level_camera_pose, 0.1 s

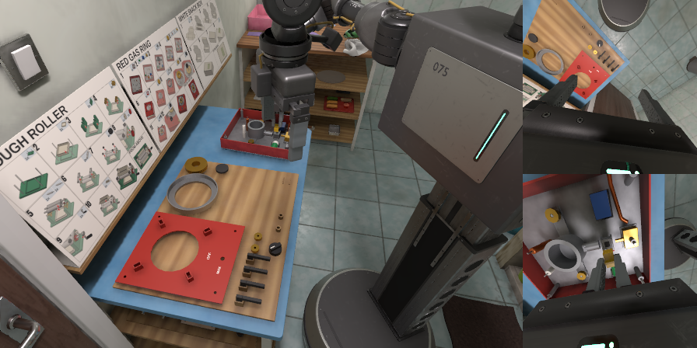R 63 678 1015, 0 100 0, 97 0 -26, 17. L 32 292 413, 0 100 0, 33 0 -94, 110. Base. Camera 779, 0 69 73, 100 0 0
R516669504500600500597500474017 L508573353500600500533500406110 B500500500

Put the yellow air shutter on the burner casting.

R516671508500600501596500473000
